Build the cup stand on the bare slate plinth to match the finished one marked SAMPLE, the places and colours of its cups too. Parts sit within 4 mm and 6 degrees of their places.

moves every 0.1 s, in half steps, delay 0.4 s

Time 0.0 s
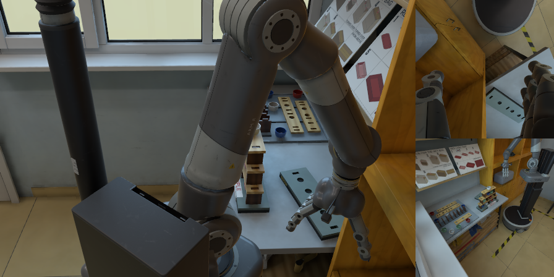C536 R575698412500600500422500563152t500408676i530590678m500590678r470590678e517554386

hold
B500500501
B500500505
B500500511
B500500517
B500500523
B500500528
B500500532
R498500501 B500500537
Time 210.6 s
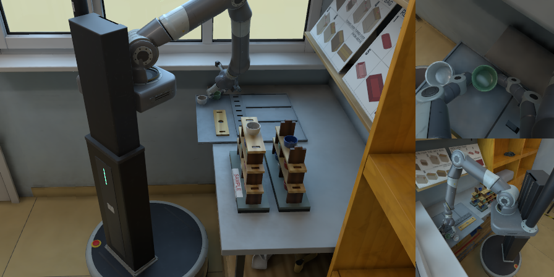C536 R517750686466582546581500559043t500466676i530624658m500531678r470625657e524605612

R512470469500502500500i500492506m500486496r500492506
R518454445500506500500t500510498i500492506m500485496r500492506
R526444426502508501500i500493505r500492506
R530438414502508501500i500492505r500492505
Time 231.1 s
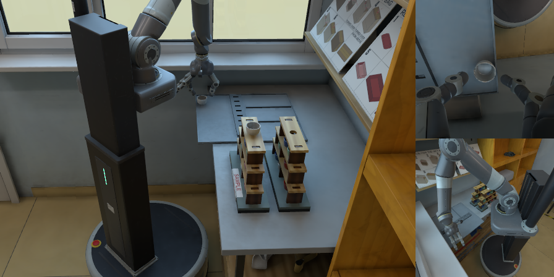C536 R498742676501600500401501514062t500456676i530625657m500541678r470624657e488582637

R498520499t500505500m500496500
R500514500t500505500m500496500
Rt500505500m500496500
R500502500t500505500m500496500
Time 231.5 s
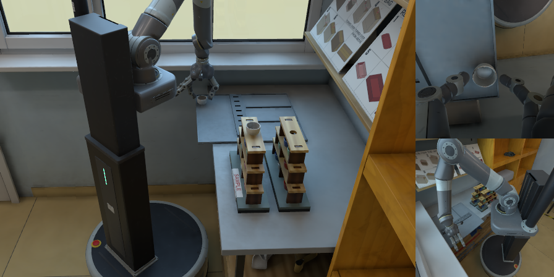C536 R498748675499600500401499515055t500460676i530625657m500538678r470624657e491586640

Rt500505500m500496500
Rt500505500m500496500
Rt500501500m500499500
Rt500504499i500499501m500494499r500499501
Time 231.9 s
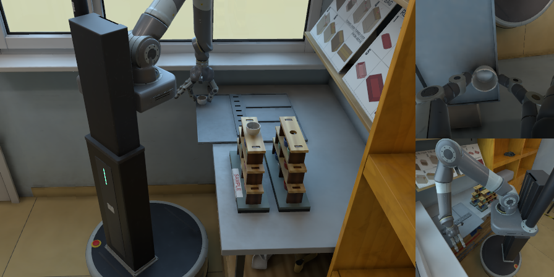C536 R498749675499600500401499515046t500465676i530625657m500534678r470624657e491587642

Rt500507498i500495505m500488497r500495504
Rt500509497i500492507m500485496r500491508
R503492493500502500500i500492507
R511480480500506500500t500510497i500492506m500485496r500492506
R521464461500510500500t500510498i500491507r500492506
R532454438500514500500r500492506
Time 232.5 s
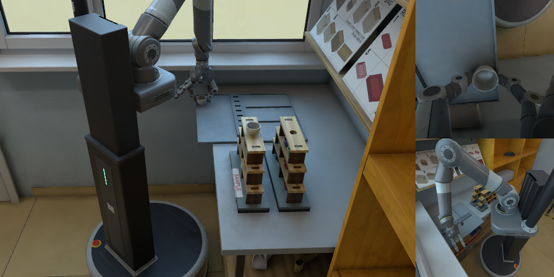C536 R498749675499600500401499514041t500467676i530622659m500532678r470621660e491587642

R540446424500516500500i500492505r500492505
R545440415500518500500i500496502r500496503
R547438410499520502500
R548440408499520502500i500496502r500498501e489454409
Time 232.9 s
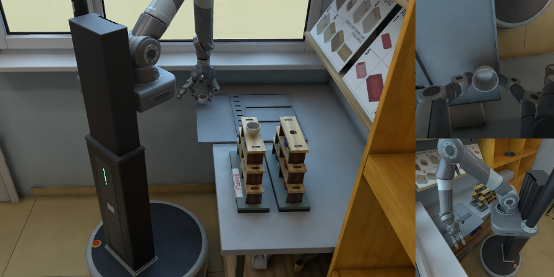C536 R501744669500600500402500520040t500468675i530612667m500531678r470612667e492581633

R548442408499522502500i500493504r500501500
R550444406500522500500
R550446406500520500500
R551448405497522500500i500497501
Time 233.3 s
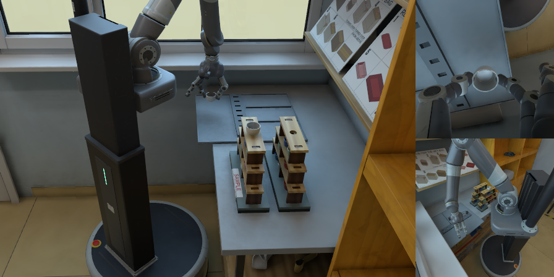C536 R512730650500600500406500534040t500468676i530607671m500531678r470607671e491570612

R551452405497522500500
R551454405499522502500i500498501
R553456402499522502500i500496501
R555458400500522500500
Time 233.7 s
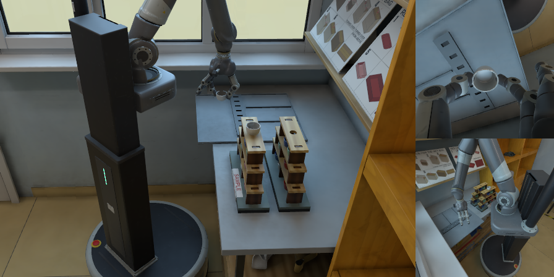C536 R523718629500600501413500549040t500468676i530600674m500531678r470606671e485562594

R553460402498522499500
R553462402497524500500
R553462402497524500500
R553462399498522499500
